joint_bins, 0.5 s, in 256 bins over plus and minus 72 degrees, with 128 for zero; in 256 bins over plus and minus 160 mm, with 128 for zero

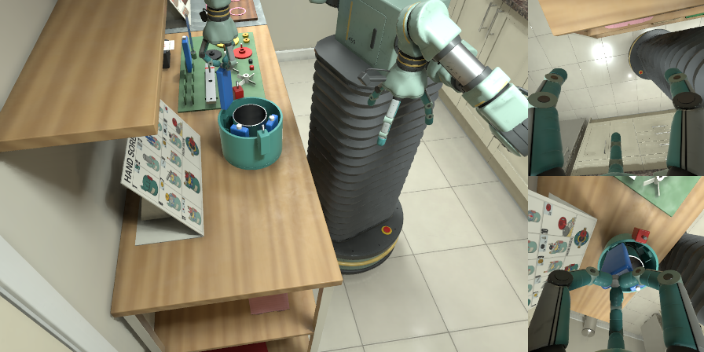R joints 102 22 -79 85 -132 135 37, 528 -96 1168, 3 -2 -100, -92 38 -3, 11, tips 0 -14 131, 11 6 129, -11 7 129. L joints 101 74 -58 133 -127 161 -92, 276 348 1188, 0 0 -100, 1 -100 0, 142, tips 0 82 147, 71 -41 147, -71 -41 147. Torso joints 419. Base. Camera 858 827 1780, -29 -60 -75, -89 46 -3

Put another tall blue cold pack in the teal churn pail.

128 127 128 127 129 128 129 0 128 128 128 128 128 128 128 128 128 128 128 128 128 128 128 128 255 128 128 128 128 128 128 128 128 128 128 128 128 128
